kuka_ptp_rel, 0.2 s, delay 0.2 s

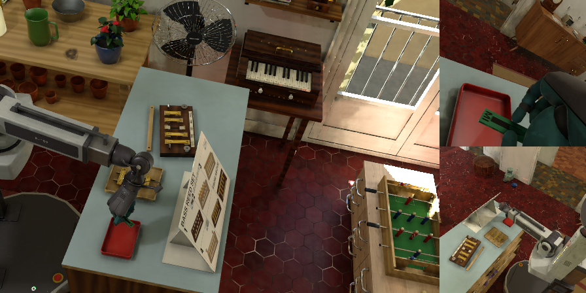R joints 18 86 55 -34 -98 109, 508 -270 101, 1 1 -100, -61 -79 -2, 0, tips 18 33 105, 19 59 103, 7 33 72, -8 29 66, -17 31 59. Torso joints 693. Base. Camera 588 -1172 1584, 14 64 -75, 99 -5 14

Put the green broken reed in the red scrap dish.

PTP_REL {A1 0.23, A2 -1.64, A3 3.0, A4 0.32, A5 1.14, A6 1.30}
GRIP(0.3)
